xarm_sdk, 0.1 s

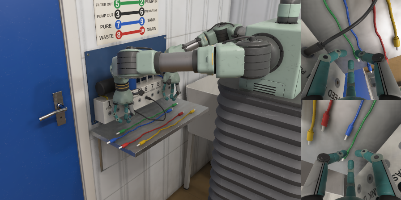R 585 -140 59, 0 3 -100, 100 -5 0, 24, tips 0 -20 147, 17 10 146, -17 10 147. L 593 205 59, 0 -3 -100, -100 -6 1, 24, tips 0 20 146, 18 -10 147, -17 -10 147. Base. Camera -231 987 628, 60 -70 -39, -76 -65 -1
right.set_servo_cartesian([585.2, -140.5, 58.7, -179.7, -1.7, 86.9])
right.set_gripper_position(142)
right.move_thumb(0.0, -19.7, 146.6)
right.move_index(17.5, 10.1, 146.5)
right.move_middle(-17.2, 9.7, 146.6)
left.set_servo_cartesian([592.6, 205.2, 58.9, 179.7, -1.9, -86.3])
left.set_gripper_position(144)
left.move_thumb(0.0, 20.0, 146.5)
left.move_index(17.6, -9.9, 146.8)
left.move_middle(-17.1, -9.9, 146.8)
base.move(0.0, 0.0, 0.0)

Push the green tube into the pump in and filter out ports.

right.set_servo_cartesian([587.5, -137.0, 24.1, -179.8, -2.0, 84.8])
right.set_gripper_position(145)
right.move_index(17.3, 10.2, 146.5)
right.move_middle(-17.4, 9.8, 146.7)
left.set_servo_cartesian([595.1, 201.4, 24.2, 179.6, -1.8, -83.8])
left.move_thumb(0.0, 19.9, 146.4)
left.move_index(17.8, -10.5, 146.9)
left.move_middle(-17.4, -9.9, 146.9)
